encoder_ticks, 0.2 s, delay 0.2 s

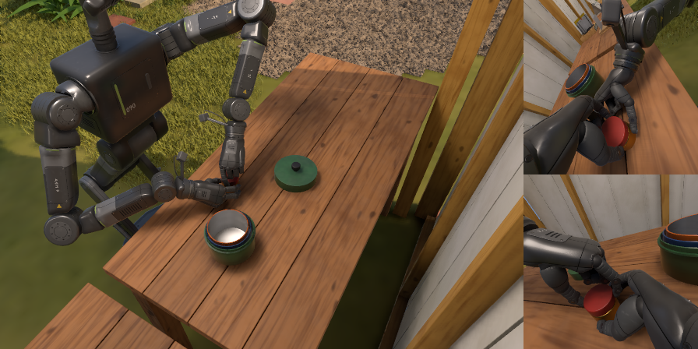R joints 14 32 -43 121 -154 41 -105, 386 13 873, 0 83 -56, 100 0 0, 49, tips 16 13 124, 24 78 125, 6 76 125, -10 43 56, -22 42 51. L joints 118 22 -140 118 55 -13 54, 384 23 903, 0 0 -100, -40 92 0, 34, tips 14 -12 124, 14 -78 125, 6 -45 63, -10 -42 56, -22 -42 50. Torso joints 306. Base. Camera 932 -595 1792, -38 56 -73, 84 54 -3
2203,2412,1561,3424,301,2519,848,49,16,13,124,24,78,125,6,76,125,-10,43,56,-22,42,51,3391,2304,456,3385,2674,1903,2657,34,14,-12,124,14,-78,125,6,-45,63,-10,-42,56,-22,-42,50,306,0,0,2048

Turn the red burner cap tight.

2203,2413,1560,3423,302,2517,847,35,20,57,110,22,55,120,6,56,119,-11,43,56,-22,41,51,3436,2239,377,3354,2968,2037,2342,18,15,-42,119,18,-48,117,6,-45,63,-10,-43,56,-22,-42,50,307,0,0,2048
